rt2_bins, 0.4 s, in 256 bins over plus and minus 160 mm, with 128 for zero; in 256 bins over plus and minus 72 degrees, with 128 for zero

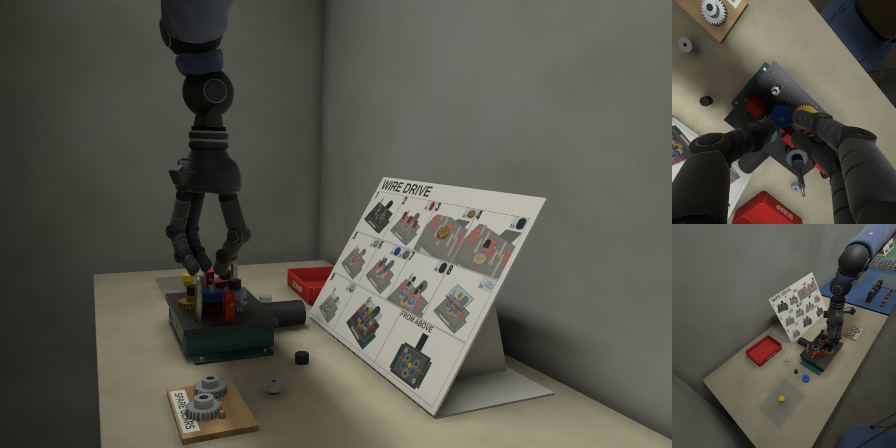R 547 -162 134, 0 0 -100, -61 79 0, 19, tips 0 -22 176, 15 20 178, -15 20 178. Camera 341 -1029 323, 44 89 -14, 90 -44 3

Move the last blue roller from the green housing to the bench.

0 128 127 116 128 128 128 223 128 128 128 128 128 128 128 128 128
